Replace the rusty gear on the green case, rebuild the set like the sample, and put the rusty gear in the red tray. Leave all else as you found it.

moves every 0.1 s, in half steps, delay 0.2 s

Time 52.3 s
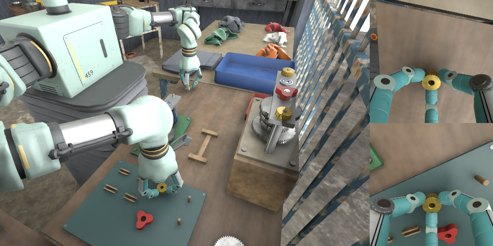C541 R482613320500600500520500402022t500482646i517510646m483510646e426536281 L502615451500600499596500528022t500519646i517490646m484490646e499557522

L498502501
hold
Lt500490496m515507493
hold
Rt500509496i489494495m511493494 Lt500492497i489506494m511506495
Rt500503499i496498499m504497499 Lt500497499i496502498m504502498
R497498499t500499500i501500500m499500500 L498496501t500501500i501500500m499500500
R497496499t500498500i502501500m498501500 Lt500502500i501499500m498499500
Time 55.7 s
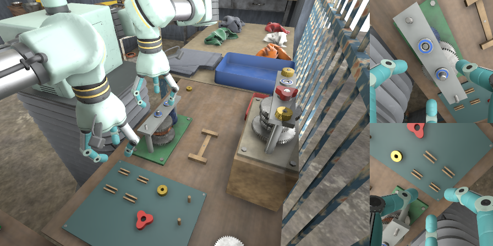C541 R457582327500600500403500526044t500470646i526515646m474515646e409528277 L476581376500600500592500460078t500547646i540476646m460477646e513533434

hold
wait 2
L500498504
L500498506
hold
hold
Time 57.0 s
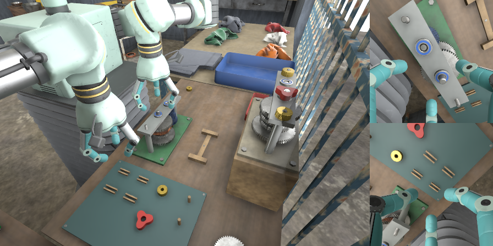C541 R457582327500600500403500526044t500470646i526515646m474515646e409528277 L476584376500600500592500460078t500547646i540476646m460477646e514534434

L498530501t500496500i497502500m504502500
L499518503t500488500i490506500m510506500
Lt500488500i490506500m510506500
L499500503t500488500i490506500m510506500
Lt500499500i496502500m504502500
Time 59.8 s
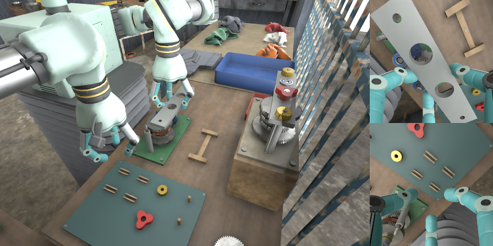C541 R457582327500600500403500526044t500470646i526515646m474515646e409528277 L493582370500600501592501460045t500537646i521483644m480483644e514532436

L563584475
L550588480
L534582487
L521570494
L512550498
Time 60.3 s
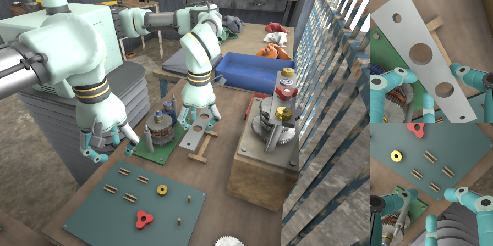C541 R457582327500600500403500526044t500470646i526515646m474515646e409528277 L508598364499600501592501460045t500537646i521483644m480483644e514541433

L506532500
L503514501
hold
hold
hold
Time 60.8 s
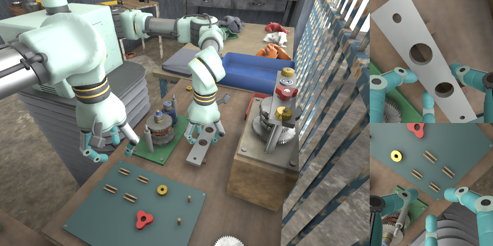C541 R457582327500600500403500526044t500470646i526515646m474515646e409528277 L511610362500600500592500460045t500537646i521483644m480483644e514548432

L497506503497500497500
L497514503496500495500
L497518503496500495500e501524502
L499514503499500496500
L497508503
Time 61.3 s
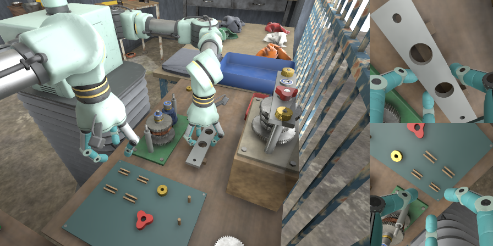C541 R457582327500600500403500526044t500470646i526515646m474515646e409528277 L511613362502600499592498460045t500537646i521483644m480483644e515551433

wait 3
Lt500487497i494507497m506507497
Lt500496499i498503499m502503499
L499494503t500501500i501500500m499500500
L499492503t500502500i502499500m498499500
L499488503t500503500i503499500m497499500
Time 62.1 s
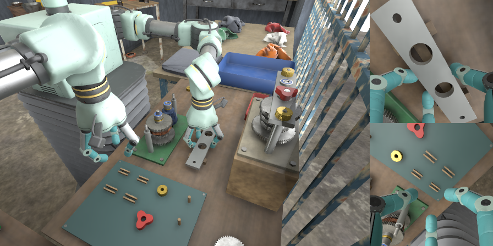C541 R457582327500600500403500526044t500470646i526515646m474515646e409529277 L511614362503600499591497460045t500538647i521482644m480482644e515552433

L499482503t500503500i504498500m496498500
L499476503t500510500i515494502m484494502
L499468503t500495500i503504503m497505503
L496456501t500488500i501505502m499505502
L493442503500496500500t500488500i498505501m502504501
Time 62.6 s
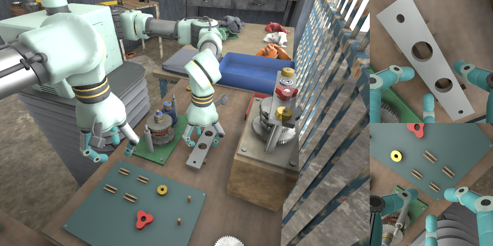C541 R457582327500600500403500526044t500470646i526515646m474515646e409529277 L511611362503600499591497460064t500546647i530478645m470478646e515550434

L481422507500494500500i496503500m504503500
L469406510501492502500t500497500i499501500m501501500
L452400514501492502500t500495499i494503498m506504498
L436404518501490502500t500496500i498501500m502501500
L421418522501490502500t500495499i493504498m507504498
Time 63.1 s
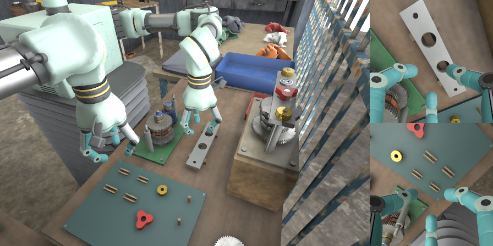C541 R457582327500600500403500526044t500470646i526515646m474515646e409529277 L506593363502600499593497464045t500531647i526485647m474485647e514538434

L411430526501490504500t500500501i501500500m499500500
L405448526501490504500t500501500e494484490
L403466527501492504500i503498501m497498501
L415488524501492502500
L431506520501494502500
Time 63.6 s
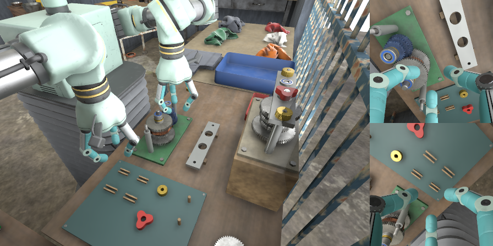C541 R457582327500600500403500526044t500470646i526515646m474515646e409529277 L489579368501600499596499470041t500529647i524486646m476486646e513531434

L452514514
L471516509501498502500
L487510505
L495504504
hold
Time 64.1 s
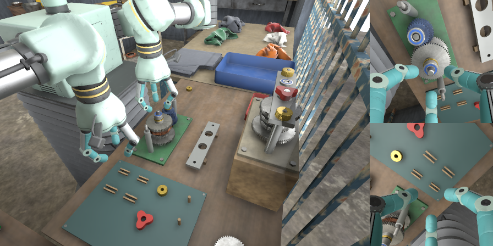C541 R457582327500600500403500526044t500470646i526515646m474515646e409528277 L477581371500600500597500474042t500529646i525485646m475486647e512534430

hold
L499510503
L499522503
L499536503
L499540503
L499536503
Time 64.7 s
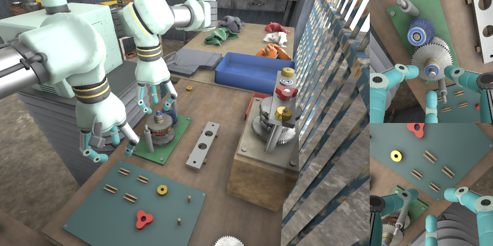C541 R457582327500600500403500526044t500470646i526515646m474515646e409528277 L476583371500600500597500474042t500529646i525485646m475486647e512535430

L499526503t500496500i497502500m503502500
L501514502t500488500i490506500m510506500
L499506503t500488500i490506500m510506500
Lt500497500i498501500m502501500
Lt500497498i495503497m506503497
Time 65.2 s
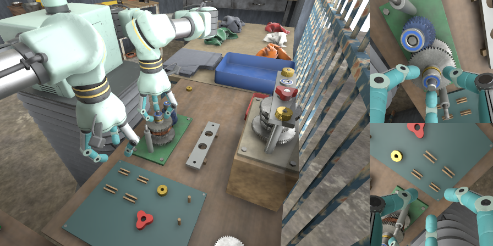C541 R457582327500600500403500526044t500470646i526515646m474515646e409528277 L477591371500600500597500474035t500525647i522487647m478487647e513541430

Lt500492496i489506494m511506494
Lt500487494i485509492m516509491
hold
hold
L499490503
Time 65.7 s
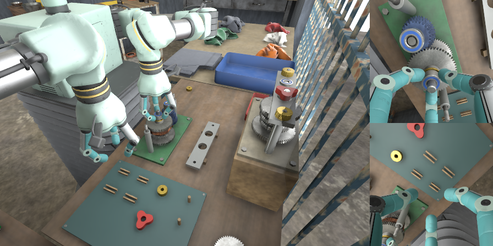C541 R457582327500600500403500526044t500470646i526515646m474515646e409528277 L477591371500600500597500474023t500519646i517491646m483490646e513541430

L499484503
L499472503
L499466503
L499458503
R500496504 L500454504
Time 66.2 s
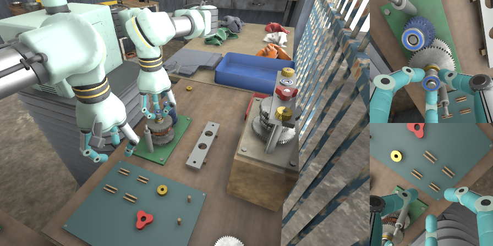C541 R457582327500600500403500526044t500470646i526515646m474515646e409528277 L477588371500600500597500474023t500519646i517491646m483490645e513538430

R505492518 L507452519
R511486534 L521456537
R525484563 L539466566
R538486588e594478538 L554478589e527496597
R547490610e615476554 L562492605
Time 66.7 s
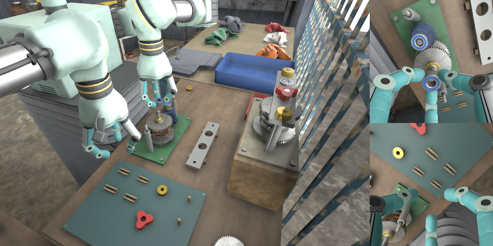C541 R459580332500600500403500526044t500470646i526515646m474515646e415527279 L480579376500600500597500474023t500519646i517491646m483490645e514531436

R551494620 L566502609m514509493
R552498622 L564510610
R547502617 L564518608
R542506604502500499500 L562526605
R534506588 L561532603
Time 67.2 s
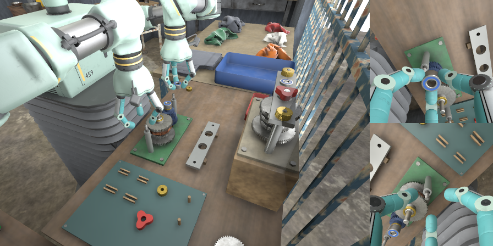C541 R471580357500600499403500526044t500470646i526515646m474515646e441523294 L495580400500600500597500474023t500519646i517491646m483491646e519533464

R525508563 L561540601
R516506541 L560548599
R508504521 L556558594
L552566589
L546576579
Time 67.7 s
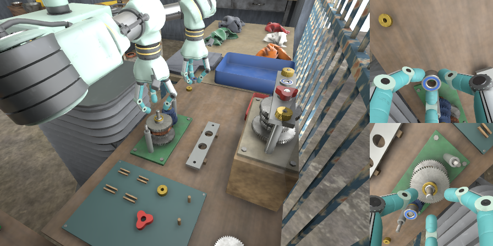C541 R477582371500600500403500526044t500470646i526515646m474515646e454523305 L509590423500600499597500474023t500519646i517491646m483491646e515540492

L542580569t500487494i485508492m514510492
L531578552
L523570538
L512552521
L505536513
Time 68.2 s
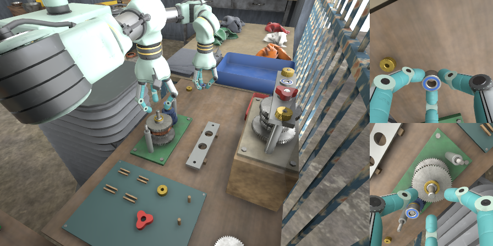C541 R477582371500600500403500526044t500470646i526515646m474515646e454524305 L518608437500600500597500474022t500519646i517490645m483491646e509549507

hold
L498504501
hold
hold
Li486509492m515509492
hold
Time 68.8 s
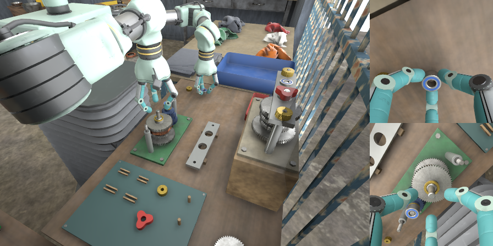C541 R477582371500600500403500526044t500470646i526515646m474515646e454524305 L519613439500600500597500474022t500519646i517490645m483491646e508552509

R497498497 L497496497
L496496495
hold
hold
hold
L498506501
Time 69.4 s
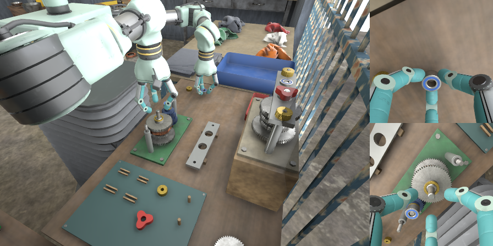C541 R477582371500600500403500526044t500470646i526515646m474515646e453524305 L519613439500600500597500474022t500519646i517491645m483491646e509552508

L498516501
L498520501500498500500
L498516501
L499508498
hold
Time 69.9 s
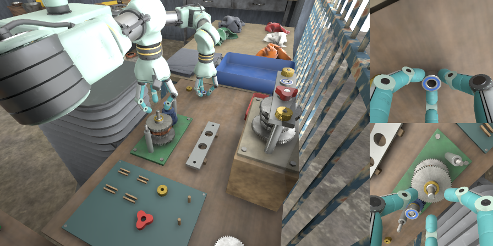C541 R477582371500600500403500526044t500470646i526515646m474515646e453524305 L519616439500600500597500475022t500519646i517491645m483491646e509554508

L497498499
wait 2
R497498499
R497500499 Lt500490496i490507495m511507495
R497510499 Lt500497499i496503499m504502499
R497524499 L497496499t500501500i501500500m499500500
R497540499 Lt500502500i502499500m498499500
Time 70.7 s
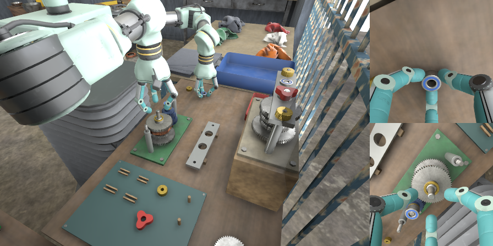C541 R477582371500600500403500526044t500470646i526515646m474515646e454524305 L519616439500600500597500475023t500520646i517491646m483491646e508554508

R497548499 L499494498t500503500i502498500m497498500
R497544499 L499488498t500504500i503498500m497498500
R496534500 L497482499t500506500i505497500m494497500
R496518500 L497474499t500505500i505497500m495497500
R497508499 L496468500t500504500
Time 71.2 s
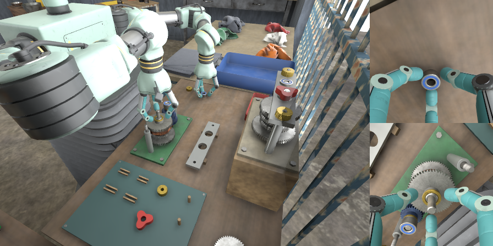C541 R477592371500600500403500526044t500470646i526515646m474515646e455530304 L519615439500600500597500475033t500525646i521488646m479488646e509553508

L495464498t500510500i509494500m491494500
Rt500503500i497498500m503498500 L491460493t500518500i516491500m485491500
R497498499t500511500i490494500m509494500 L483454483t500524500i521488500m479488500
Rm509494500 L473444476t500519500i518490500m483490500
Rt500511500i490495500m510494500 L464438469
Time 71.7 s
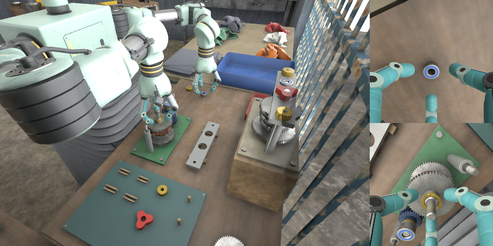C541 R477593371500600500403500526036t500474646i523513647m477513646e455531304 L518607438500600500597500475072t500545647i538479646m463478647e509549507

Rt500505498i492496496m507496497 L460434464i505497500m495497500
Rt500516491i478487486m521488487 L457434461
Rt500528482i465480471m534481472 L456436459
Rt500523486i471483478m529484478 L456438459
Ri472484478m528485478 L456444459
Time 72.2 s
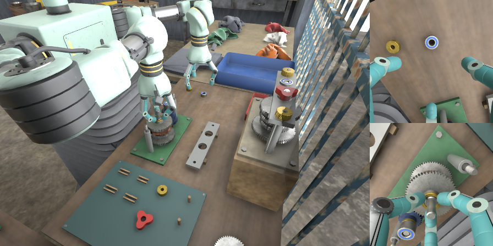C541 R476593371500600500403500526016t500485644i514508645m485507645e455531304 L509594430500600500597500475095t500556646i548472646m452472647e513542499

Rt500520487i471483477m529485477 L458450463
Rt500521487i470483476m530484476 L463458465
Rt500522486i469483475m531484475 L467468470
Rt500522485i469482474m532483474 L473476474
Rt500523485i468482473m532483473 L480486482
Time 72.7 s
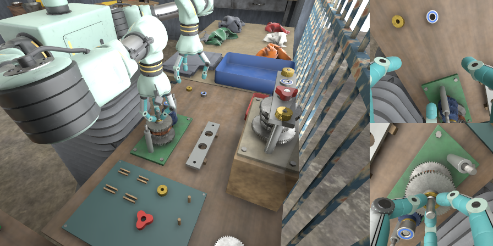C541 R476593371500600500403500526016t500485644i514508645m485507645e455531304 L501583422500600500597500475095t500556646i548472646m452472647e516536489

Rt500524484i467481472m533482472 L484494487
Ri467481471m534482471
Rt500525483i466480470m534482470
Rt500526482i465480468m535481469
Rm536481468
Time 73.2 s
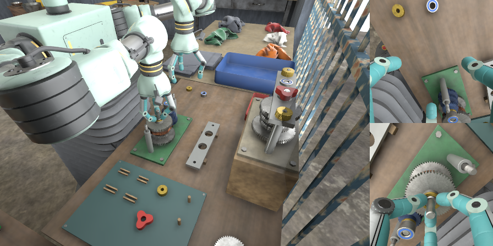C541 R476593371500600500403500526017t500485644i515508645m484508645e455531304 L498582419500600500597500475095t500556646i548472646m452472647e517535485

Rt500527481i464479467m536481467
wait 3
L498498501
hold
hold
R499496498
R499490498
R499484498
R497476499
R497470499
R496470501t500524483i466480469m534481470
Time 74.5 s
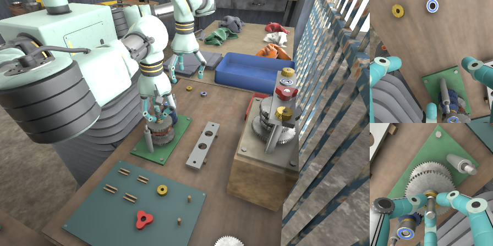C541 R477592371500600500403500526016t500485643i514508645m485508645e455530304 L498582419500600500597500475095t500556646i548472646m452472647e517535485

R498462501t500519488i472483477m529484478
R498454501t500517490i474485480m526486481
R498458501
R497466499
hold
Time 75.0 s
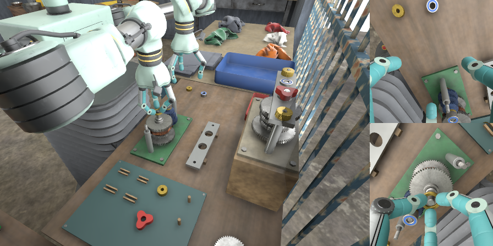C541 R477585371500600500403500526016t500485644i514508645m485508645e454525304 L498582419500600500597500475095t500556646i548472646m452472647e517535485

hold
R498496501
hold
hold
hold
R494496485500496500500t500516491i476486482m524487483 L493494488
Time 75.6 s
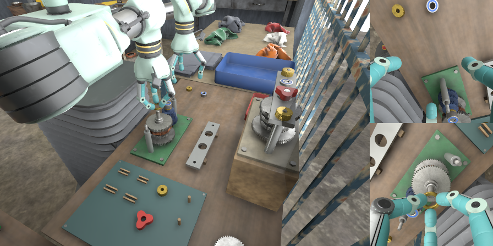C541 R477581371500600500403500526016t500484644i514508645m485508645e453523305 L498582419500600500597500475095t500556646i548472646m452472647e517535485

R491492465500494500500t500513493i480489486m520490487 L485490473
R483488434500488500500t500510495i483490489m517491489 L475486447
R476486406500484500500t500509496i485492491m515493491 L465486426
R470498385500480500500t500507496i486493492m514494492 L454488404
R469514377500478500500t500507496i488494492m512494493 L450492393
R471540382500476500500t500506497i488494493m511495494 L448496389
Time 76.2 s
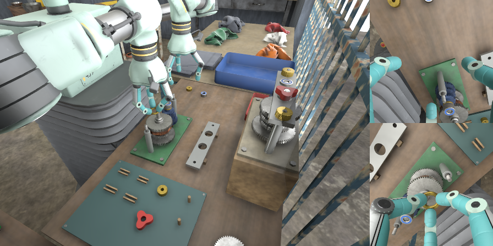C541 R474579358500600500402500518017t500484644i515508645m485507645e440522294 L494580409500600500597500475095t500556646i548472646m452472647e518534470

R475564396500476500500i489494494 L449500391
R481588417498476501500t500505497i490495494m510496494 L451504395
R484600437498478501500m510496495 L453506402
R489598459498480501500 L459506415
R492584475499484498500i489495494m511496494 L465506432
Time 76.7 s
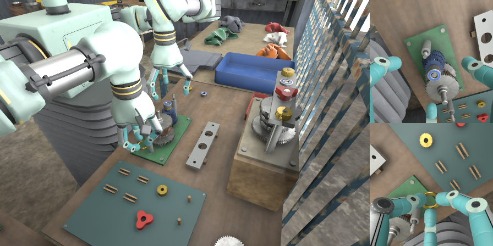C541 R469592334500600501400500500017t500483644i515507645m485507644e422532280 L483580384500600500597500475095t500556646i548472646m452472647e516533442

R496562489499488498500t500507497i487494493m512495493 L475504452
R498542494499492498500t500505498i490496495m509496495 L484504470
R497520499 L492502486e495512482
hold
R499498503
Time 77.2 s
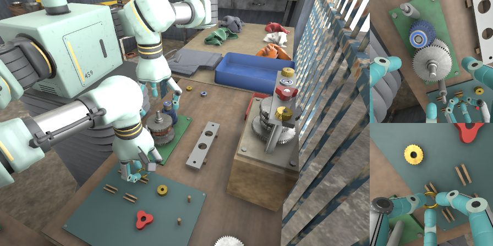C541 R468608329500600500401500489017t500483644i515507644m485507644e420540278 L477582371500600500597500475095t500556646i548472646m452472647e512533430

hold
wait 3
R500496506 L500498504
hold
hold
L500496504
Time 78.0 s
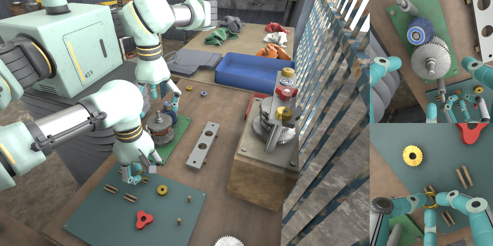C541 R468609329500600500401500489017t500483644i515507644m485507644e420540278 L477582371500600500597500475095t500556646i548472646m452472647e512534430

hold
hold
R498508501t500506497i489495494m511496494 L497510503
R496516501t500507497i488494494m512495494 L497524503
R496520501 L497542503
R498516501 L499548503
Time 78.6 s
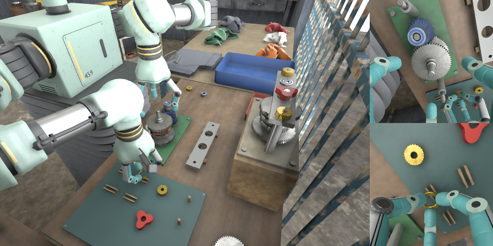C541 R468609329500600500401500489017t500483644i515507644m485507644e420540278 L477582371500600500597500475095t500556646i548472646m452472647e512534430

L499552503
L499552503
L499544503
Ri488494493 L499532503t500495500i496502500m504502500
L499516503t500487500i489506500m510506500
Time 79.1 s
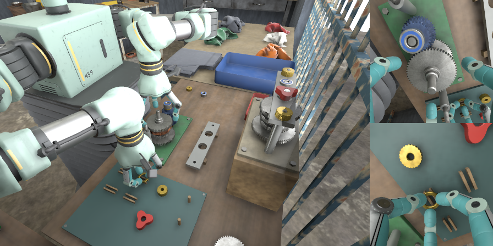C541 R468612329500600500401500489017t500483644i515507645m485507644e420542278 L477594371500600500597500475095t500556646i548472646m452472647e513544430

Lm510506500
L498500501t500498500i498501500m502501500
Lt500496499i494503499m507504499
Lt500487498i484509497m517510497
L499498503t500479496i475515493m526515493
hold
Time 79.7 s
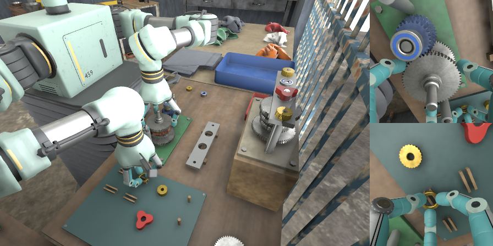C541 R467612329500600500401500489017t500483644i515507645m485507644e420542278 L477598371500600500597500475078t500547646i541477646m459476646e513545430

Lm524514494
Li476513494
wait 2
Rt500505498i490495495m510496495 L499490503t500479495i474515492m526516492
R499496503t500498500i498500498m502501498 L499482503t500478495
Rt500490502i508506501m493506501 L499468503
R499494503t500487502i511508502m490508502 L499458503
R499488503t500489502i511507503m489507503 L497446503
R501480502500502500500t500495501m494503501 L497442503
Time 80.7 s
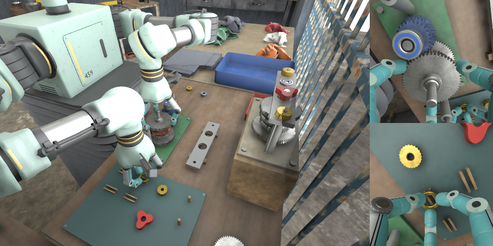C541 R468612329500600500401500489025t500478645i517510645m482510644e420542278 L477595371500600500597500475077t500546646i540477646m460477646e513543430

R510466494500508500500t500490501i510505501m490505501 L497438503
R524452480500518500500t500483500i515509500m485509500 L500442504
R550448457500528500500t500480500i518510500m482510500 L505444519
R572454438500538500500 L513448538
R591466424500542500500m493504500 L523454570
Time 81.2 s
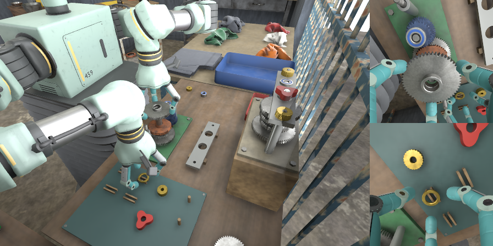C541 R470606327500600500400500496065t500458647i535520647m465520647e420539278 L477583371500600500597500475077t500546646i540477646m460477646e512534431

R597476419498544501500 L532460595e525486591
R600486416498544501500 L538472614
R600492414497544499500 L540484620
R600500414499544498500 L538502620
R597506413497542499500 L539518616
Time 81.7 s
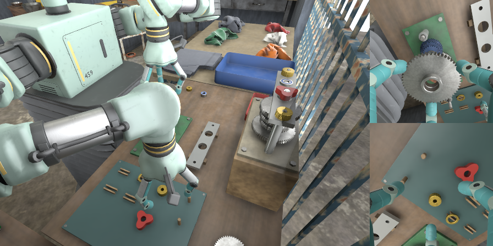C541 R491600309499600501404499528086t500449647i544526647m456525647e428537282 L483575389500600499597500475077t500546646i540477646m460477646e517531452

R596512416497542499500 L536538610
R593518419497542499500 L534556605
R580524430497538499500 L530574594
R566526444497532499500 L525588580
R545524461497522499500 L520598563i474516492m526517492
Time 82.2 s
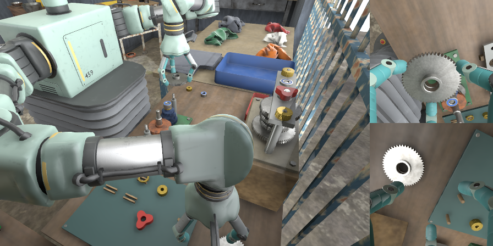C541 R513603290499600501419499558086t500449647i545526647m455525647e445540292 L492583414500600499597500475077t500546646i540477646m460477646e518538480

R529520476497514499500 L515600550
R510514487 L509592535
L505576524
L501556514
R496498501 L498536507
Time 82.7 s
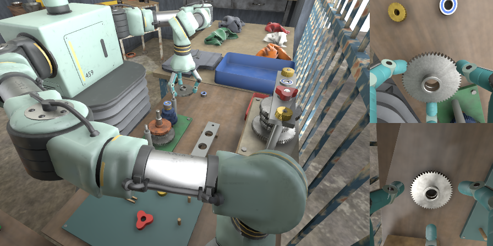C541 R522608282499600501428499569086t500449647i545526647m455525647e454544300 L496604426500600500597500475077t500547646i540477646m459477646e515550493

L499516503
hold
L498496501
hold
hold
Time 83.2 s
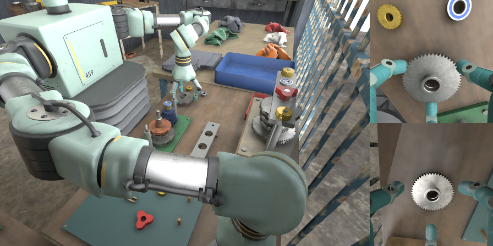C541 R522608282500600500427500569086t500449647i545526647m455525647e454544300 L496613428500600500597500475077t500547646i540477646m459477646e514555495

hold
hold
R493496503 L497494499i475517492
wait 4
R496506501 L499506498
R496518501 L499516498
